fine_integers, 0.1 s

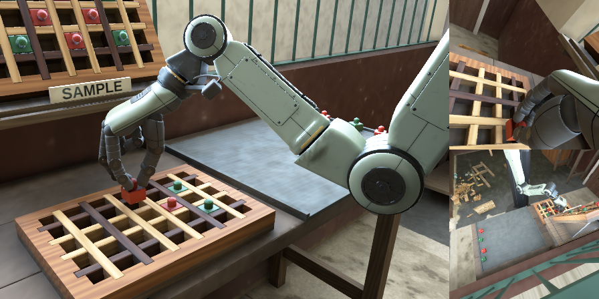R 295 489 91, 0 3 -100, -8 100 3, 5, tips 19 44 149, 31 68 150, 8 69 150, -14 52 67. Base. Camera -332 433 393, 92 -14 -37, -15 -99 3
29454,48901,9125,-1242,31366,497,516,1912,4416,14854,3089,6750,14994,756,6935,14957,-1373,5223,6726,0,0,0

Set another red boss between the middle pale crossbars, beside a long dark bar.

29602,48832,8613,-1659,31547,489,0,1948,5299,14569,2976,6258,14821,832,6584,14798,-1371,5231,6728,-1,-4,-1
